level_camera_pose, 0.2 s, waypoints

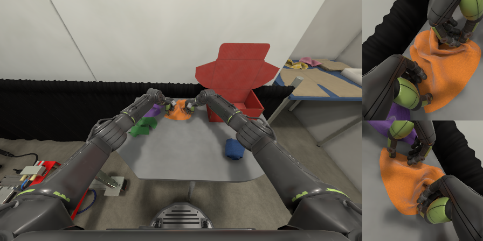R 57 566 576, -1 100 0, -60 -1 80, 0, tips 16 46 122, 21 58 125, 4 56 124, -12 54 122, -28 55 109. L -74 565 589, 1 100 0, -45 0 -89, 31, tips 15 -24 124, 21 -70 126, 4 -70 125, -12 -72 122, -27 -74 109. Base. Head 0 48. Camera 1360, 0 74 67, 100 0 0
R514641394499600500440499580000t500500500i500500500m500500500r500500500l500500500 L481641397501600500455500411031t500500500i500500500m500500500r500500500l500500500 B500500500 E500500

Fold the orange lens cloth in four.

R514639394500600500439500580000t502514494i499489496m500496498 L480635396500600499455499411047t500508500i501492500m500493501r500495500l500495500 B499499500
